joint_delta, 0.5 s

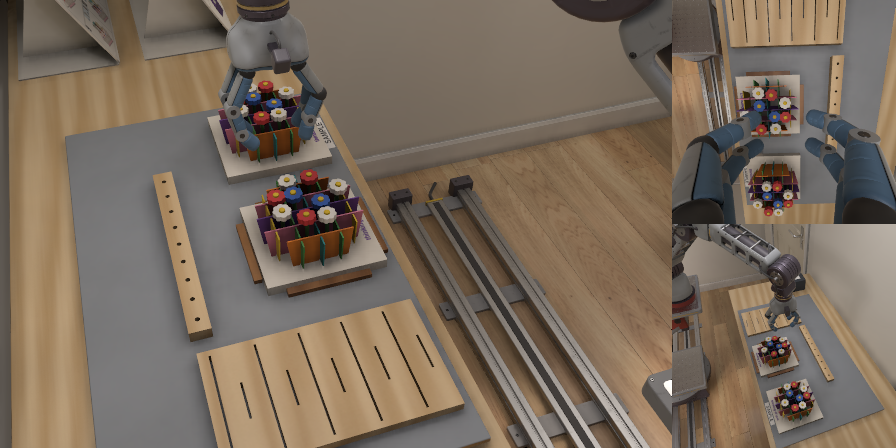R joints 52 44 62 5 80 -53, 699 -514 226, 0 14 -99, 100 -1 0, 49, tips 18 -33 147, 18 33 146, -18 33 147, -18 -33 147. Torso joints 438. Base. Camera 861 214 777, -23 -68 -70, -95 31 0

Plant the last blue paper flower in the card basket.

done
